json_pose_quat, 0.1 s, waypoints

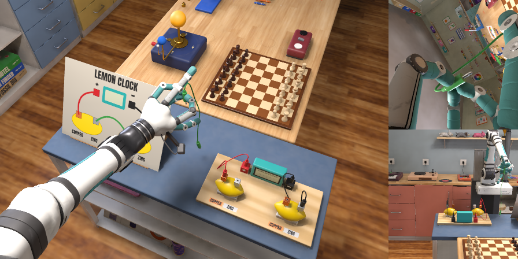R 681 13 376, 97 -26 0, 26 96 -9, 9, tips 0 -12 131, 89 -29 145, 7 10 132, -7 11 132, -95 -31 143. Base. Camera 139 -261 1008, 55 26 -79, 42 -91 0
{"arm": {"position": [0.681, 0.013, 0.376], "rotation": [0.695, 0.063, 0.705, -0.124], "gripper": 0.009, "thumb": [0.000, -0.012, 0.131], "index": [0.089, -0.029, 0.145], "middle": [0.007, 0.010, 0.132], "ring": [-0.007, 0.011, 0.132], "little": [-0.095, -0.031, 0.143]}, "base": [0.000, 0.000, 0.000]}

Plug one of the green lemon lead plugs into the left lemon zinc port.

{"arm": {"position": [0.681, 0.013, 0.375], "rotation": [0.695, 0.065, 0.706, -0.123], "gripper": 0.000, "thumb": [0.000, 0.000, 0.123], "middle": [0.003, -0.004, 0.120], "ring": [-0.001, -0.001, 0.122], "little": [-0.100, -0.032, 0.140]}}
